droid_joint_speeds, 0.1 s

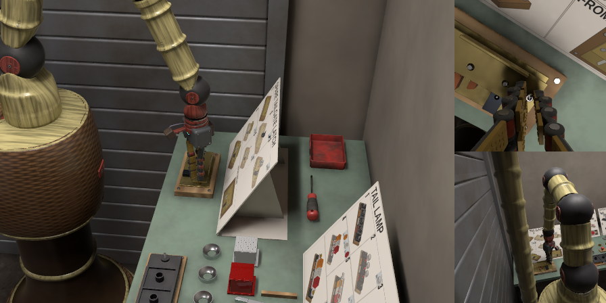R joints 5 15 44 99 -1 22 -35, 503 -39 63, 1 -1 -100, 51 -86 1, 8. Torso joints 263. Base. Camera 646 -1299 1078, -4 80 -59, 100 5 0

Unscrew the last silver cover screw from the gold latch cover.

[0.00, 0.03, -0.03, -0.02, 0.01, 0.05, -2.10, 0.95, 0.000, 0.000, 0.000, 0.00]
